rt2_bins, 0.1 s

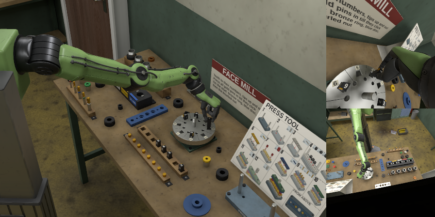R 337 -723 913, -21 4 -98, -23 -97 1, 4, tips 15 33 124, 16 58 126, 6 45 62, -10 43 55. Base. Camera -1044 -579 2063, 78 3 -62, 4 -100 -1

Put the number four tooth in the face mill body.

0 128 128 126 127 127 128 255 128 128 128 128 128 128 128 128 128 128 128 128 128 128 128
